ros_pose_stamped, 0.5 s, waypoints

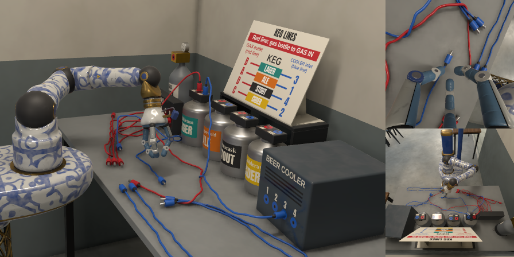R 433 -32 853, -3 -40 -92, -100 7 0, 22, tips 0 -19 147, 16 9 146, -17 10 147. Base. Camera -202 -1406 1478, 46 83 -33, 88 -46 6
pose: {position: {x: 0.4331, y: -0.0320, z: 0.8529}, orientation: {x: 0.667, y: -0.716, z: 0.141, w: 0.149}}
gripper: {position: 0.0224}
thumb: {thumb_x: 0.0000, thumb_y: -0.0192, thumb_z: 0.1470}
index: {index_x: 0.0164, index_y: 0.0093, index_z: 0.1464}
middle: {middle_x: -0.0168, middle_y: 0.0099, middle_z: 0.1467}
base: {forward: 0.0000, left: 0.0000, turn_left: 0.000}

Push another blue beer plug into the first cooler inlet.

pose: {position: {x: 0.4320, y: -0.0345, z: 0.7697}, orientation: {x: 0.676, y: -0.711, z: 0.134, w: 0.143}}
gripper: {position: 0.0225}
index: {index_x: 0.0161, index_y: 0.0099, index_z: 0.1468}
middle: {middle_x: -0.0170, middle_y: 0.0100, middle_z: 0.1468}
base: {forward: 0.0000, left: 0.0001, turn_left: 0.000}
